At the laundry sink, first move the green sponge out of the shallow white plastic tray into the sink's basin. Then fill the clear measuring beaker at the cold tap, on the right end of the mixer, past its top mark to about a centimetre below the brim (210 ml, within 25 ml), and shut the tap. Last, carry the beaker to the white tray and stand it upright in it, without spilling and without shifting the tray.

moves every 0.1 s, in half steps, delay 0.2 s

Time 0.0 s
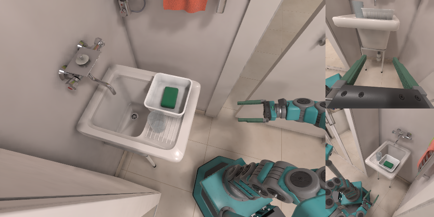C564 R579685332407532516519505598080e641630270

hold
R498494499
R498480499e500482500
R498468499e502466501
R500466500e501464503
R500476500e501474503
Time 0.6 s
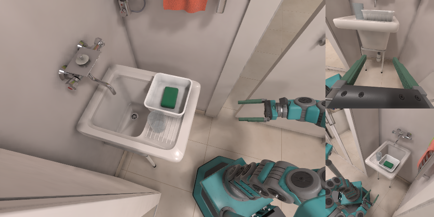C564 R579682332407532516518505598080e640628270

hold
hold
hold
R499498502
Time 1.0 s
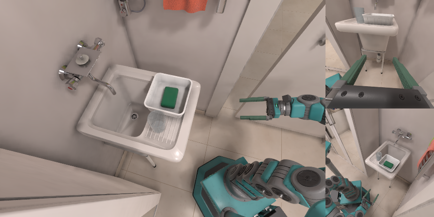C564 R579678332407532516518505598080e641622270

hold
R496498501501498498500
R485492501505494493500
R470484500509490486500
R451474500514484478500
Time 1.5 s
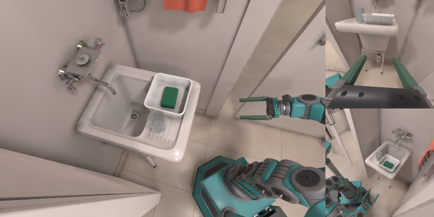C564 R578678332407533515518505598080e640622271

R435466502519476471500
R424462505522472468500
R418456505525472464500
R416456504526470463500
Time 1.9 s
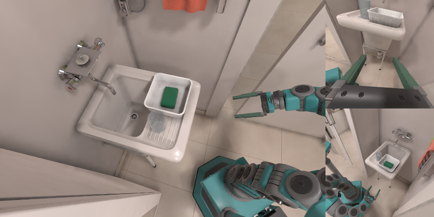C564 R568672332412547508505493600080e628613273

R417456507528470463500
R417456507528472463500
R417454507530472464500
R416458508529470466500
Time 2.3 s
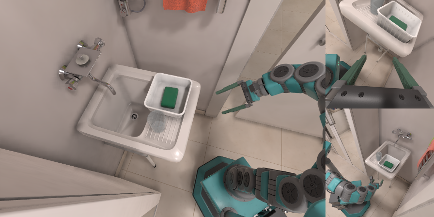C564 R552664333426567500481478596080e604600275

R419462507528472468500
R428466511525476471500
R442474509522480474500
R459484507515484482500
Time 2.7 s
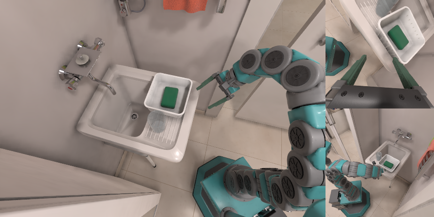C564 R534654334448585503452468582080e579594273

R476488506510490491500
R492494506
hold
R502498501
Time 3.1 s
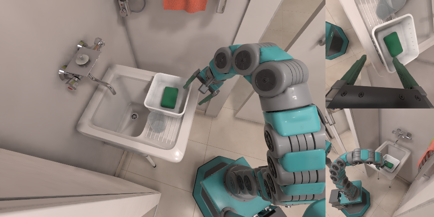C564 R521649336464593509435468568080e566593273

hold
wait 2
R504498501
hold
R504498501
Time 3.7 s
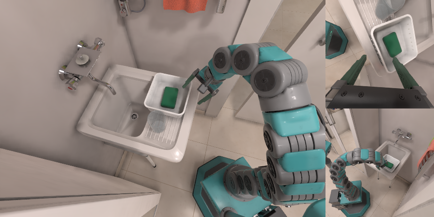C564 R521649336464593510435467568080e566593273

hold
hold
hold
hold
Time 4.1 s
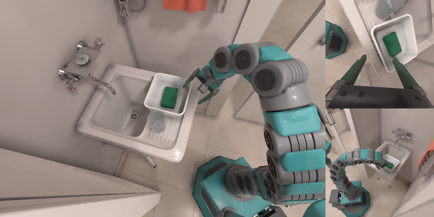C564 R521649336464593510435467568080e566593273

R500498500501498496500
R497498501505494493500
R493500502505492491500e492500504
R490500503507490487500
R488498504508488484500e484498509
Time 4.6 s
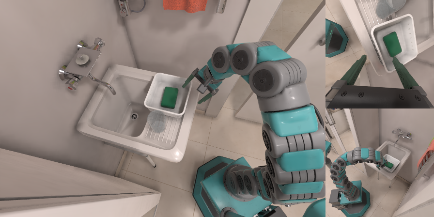C564 R521649336466593511432468566080e565593273

R483494507510486483500e483496511
R476490508512484483500e478500509
R474488508515484482500e473502505
R469482508519484483500e471502503
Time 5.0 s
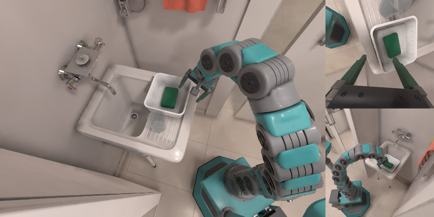C564 R518648337474596513425472559080e562593275

R463478508520484486500e468502501
R461478507518486485500e466502501
R458474504519488488500e467500497
R459472502518490492500e470504494
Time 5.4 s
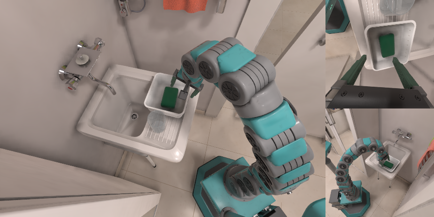C564 R510644339486596524414477544080e555593277

R463476502517490495500e474504495
R468478501514492496500e477504492
R475480498511494498500e481502493
R484486497507496498500e487502493
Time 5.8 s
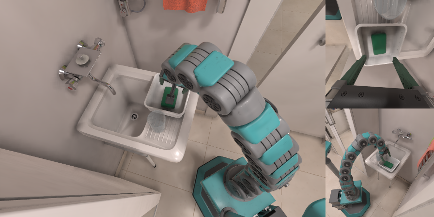C564 R502640340491594534409479535080e549594276

R492492497504498499500
hold
hold
R503502499
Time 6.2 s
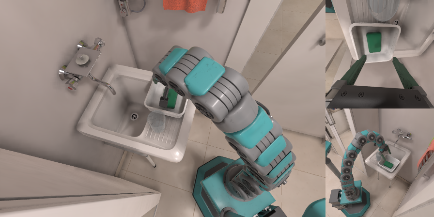C564 R496636339492591541407478530080e546594275

R503514499499498497500
R503530497498496493500
R504550495500496489500
R505568493499496485500
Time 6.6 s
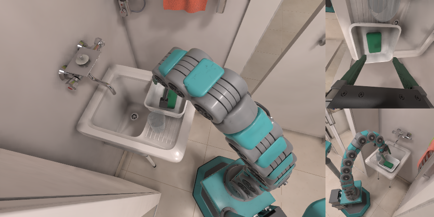C564 R496638339492591541407479529080e545594275

R505576491498494482500
R504576495497494484500
R505566498498494487500
R504556499498496489500
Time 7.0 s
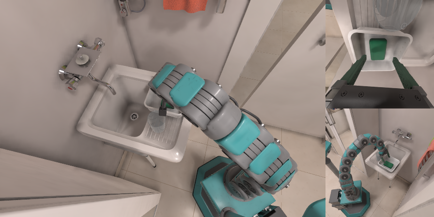C564 R497652338501592540404490526080e541598272

R503542499498498493500
R503532499498498495500
R504516499
hold
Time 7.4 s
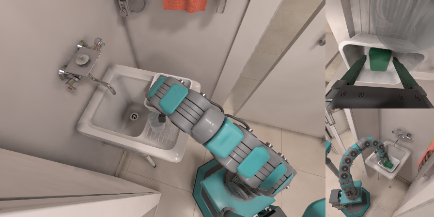C564 R497665338507592538403498523080e537602271

hold
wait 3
R502498501500500500460
R502498501500500500460
R503498499500500500460
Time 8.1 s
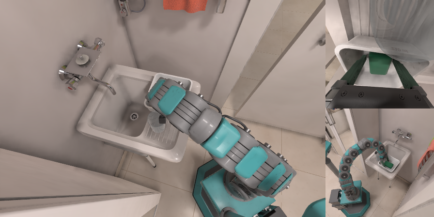C564 R497667338508592538402500522080e536603271

R503498499500500500460
R500498500500500500468
hold
R503498499
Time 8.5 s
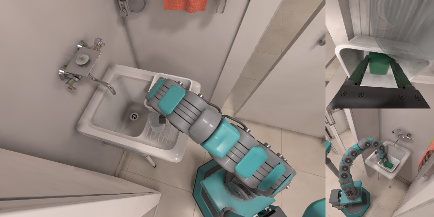C564 R497667338508592538402500522060e536603271

hold
R503498499500500500497
hold
hold
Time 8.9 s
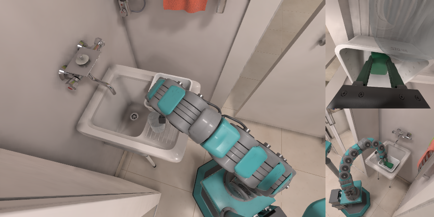C564 R497667338509592538402500522038e536603271

hold
R502484501503500503500
R502464501504500506500
R500440500507500509500
R497422503509500512500
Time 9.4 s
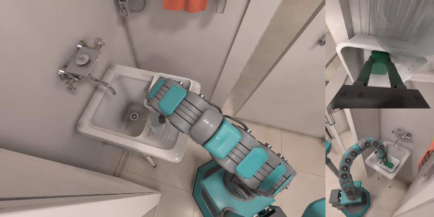C564 R497665338507592539403498522037e537603270

R494408504510498514500
R486400510511496517500
R474406512508492518500
R458420517505488521500
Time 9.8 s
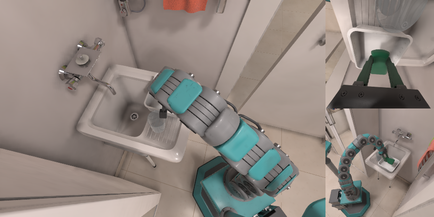C564 R496650338500590544403490521037e541598269

R444444520499488521500
R434468523493486519500
R418498526488486517500
R410520525485490518500
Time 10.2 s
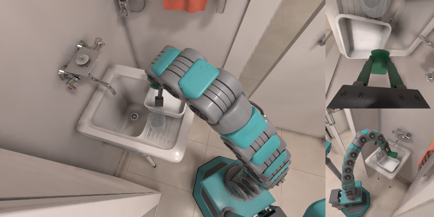C564 R486631342482587545404474513037e543595276

R410544525482494515500
R415556518481498512500
R424572517478502509500
R438580512477506505500
